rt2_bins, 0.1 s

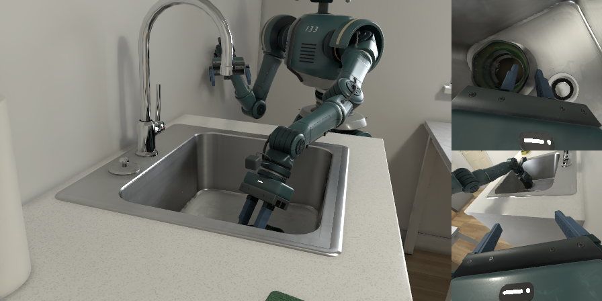R 404 18 276, 32 87 -38, 93 -37 -6, 110. L 651 576 65, 52 18 -84, 13 -98 -13, 36. Camera 1040 1193 505, -44 -83 -34, -89 46 4

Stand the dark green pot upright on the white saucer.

0 128 128 128 128 128 128 0 126 128 134 128 128 128 173
